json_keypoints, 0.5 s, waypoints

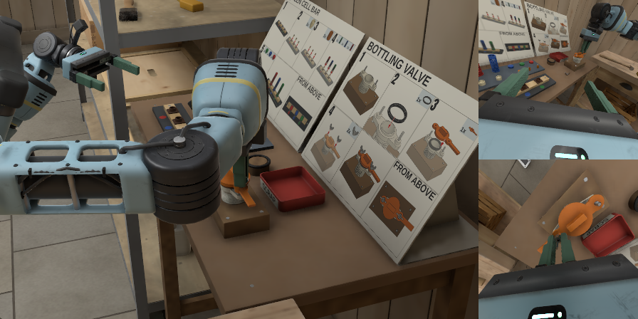R 538 -118 107, 0 -1 -100, 52 85 -1, 12. L 389 335 156, 63 -76 -15, -77 -64 1, 110. Base. Camera 227 -1070 691, 27 83 -48, 95 -32 -2
{"right": {"points": [538.3, -116.5, 226.6, 530.2, -131.3, 106.7, 546.8, -104.1, 106.5]}, "left": {"points": [314.2, 426.4, 173.6, 339.2, 293.4, 156.5, 439.6, 375.9, 155.1]}, "base": [0.0, 0.0, 0.000]}

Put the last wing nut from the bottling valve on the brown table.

{"right": {"points": [540.0, -132.1, 256.7, 534.8, -141.9, 136.8, 545.7, -124.7, 136.6]}, "left": {"points": [314.2, 426.4, 173.7, 339.3, 293.3, 156.6, 439.7, 375.9, 155.1]}, "base": [0.0, 0.1, 0.000]}
